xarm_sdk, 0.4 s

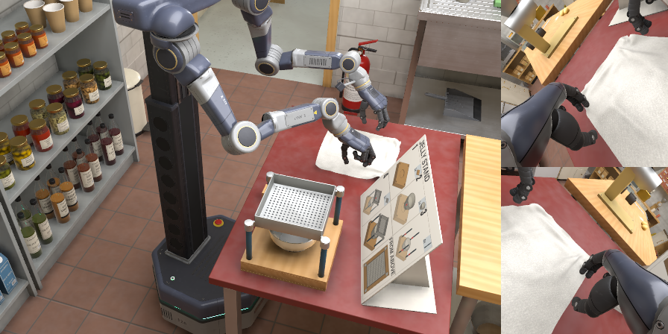R 537 100 56, 4 -1 -100, 93 36 3, 44, tips 15 17 124, 24 77 125, 7 77 125, -10 41 66, -21 39 60. L 513 330 56, 5 4 -100, -98 22 -4, 45, tips 15 -17 124, 23 -77 125, 6 -76 125, -10 -41 66, -21 -39 60. Base. Camera 916 -1296 1205, -37 67 -64, 88 48 0
right.set_servo_cartesian([537.4, 100.4, 55.7, 178.4, 1.4, 111.1])
right.set_gripper_position(391)
right.move_thumb(14.9, 17.4, 124.2)
right.move_index(23.8, 76.5, 125.4)
right.move_middle(6.6, 76.6, 125.3)
right.move_ring(-9.8, 40.7, 65.7)
right.move_little(-21.1, 38.7, 59.8)
left.set_servo_cartesian([512.7, 330.4, 55.5, -177.5, 3.0, -102.3])
left.set_gripper_position(394)
left.move_thumb(15.3, -16.9, 124.3)
left.move_index(23.4, -76.5, 125.2)
left.move_middle(6.4, -76.3, 125.4)
left.move_ring(-9.8, -40.5, 65.9)
left.move_little(-21.4, -38.9, 59.8)
base.move(0.0, 0.0, 0.0)

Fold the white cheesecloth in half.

right.set_servo_cartesian([523.7, 99.9, 44.2, 180.2, 0.4, 102.8])
right.set_gripper_position(392)
right.move_thumb(14.9, 16.9, 124.2)
right.move_ring(-9.8, 40.8, 65.3)
right.move_little(-21.3, 39.1, 59.4)
left.set_servo_cartesian([494.2, 329.0, 49.6, -179.9, 0.5, -87.4])
left.set_gripper_position(398)
left.move_thumb(15.2, -16.8, 124.2)
left.move_index(23.6, -77.2, 125.1)
left.move_ring(-9.8, -40.6, 65.6)
left.move_little(-21.0, -39.0, 58.9)
